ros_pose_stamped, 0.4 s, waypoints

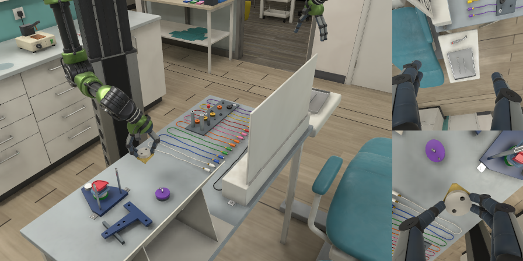R 509 -134 138, 1 1 -100, -44 -90 -1, 42, tips 0 -30 145, 12 29 147, -12 29 146. L 472 758 394, -1 -1 -100, -99 -10 1, 126, tips 0 75 145, 12 -74 147, -12 -74 147. Base. Camera 1492 -518 909, -71 44 -55, 55 83 -3
right_pose: {position: {x: 0.5090, y: -0.1343, z: 0.1381}, orientation: {x: -0.974, y: 0.225, z: -0.002, w: 0.004}}
right_gripper: {position: 0.0423}
right_thumb: {thumb_x: 0.0000, thumb_y: -0.0303, thumb_z: 0.1446}
right_index: {index_x: 0.0115, index_y: 0.0290, index_z: 0.1466}
right_middle: {middle_x: -0.0115, middle_y: 0.0291, middle_z: 0.1460}
left_pose: {position: {x: 0.4720, y: 0.7584, z: 0.3945}, orientation: {x: 0.743, y: -0.670, z: -0.001, w: 0.004}}
left_gripper: {position: 0.1261}
left_thumb: {thumb_x: 0.0000, thumb_y: 0.0752, thumb_z: 0.1454}
left_index: {index_x: 0.0115, index_y: -0.0741, index_z: 0.1465}
left_middle: {middle_x: -0.0115, middle_y: -0.0741, middle_z: 0.1465}
base: {forward: 0.0000, left: 0.0000, turn_left: 0.000}

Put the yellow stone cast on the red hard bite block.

right_pose: {position: {x: 0.5053, y: -0.2732, z: 0.1837}, orientation: {x: -0.962, y: 0.271, z: -0.002, w: 0.000}}
right_gripper: {position: 0.0276}
right_thumb: {thumb_x: 0.0000, thumb_y: -0.0147, thumb_z: 0.1408}
right_index: {index_x: 0.0115, index_y: 0.0151, index_z: 0.1435}
right_middle: {middle_x: -0.0115, middle_y: 0.0164, middle_z: 0.1431}
left_pose: {position: {x: 0.4723, y: 0.7578, z: 0.3945}, orientation: {x: 0.743, y: -0.670, z: -0.001, w: 0.004}}
base: {forward: 0.0001, left: 0.0000, turn_left: 0.000}
